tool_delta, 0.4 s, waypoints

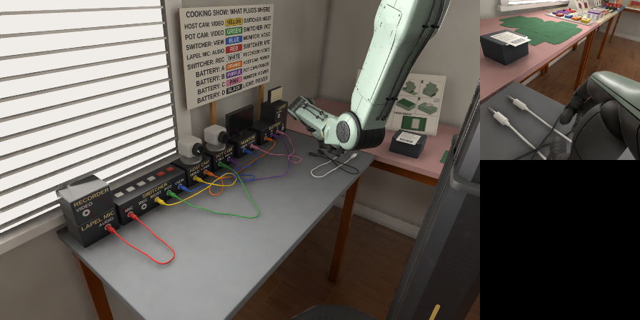R 382 566 1109, 20 89 41, 89 1 -45, 10, tips 22 36 129, 23 78 130, 8 52 89, -14 48 79. Base. Camera 635, 0 48 88, 100 -1 0

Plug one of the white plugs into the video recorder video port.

R550571557484502527501t499500500i500500500m500500500r500500500 B500500500
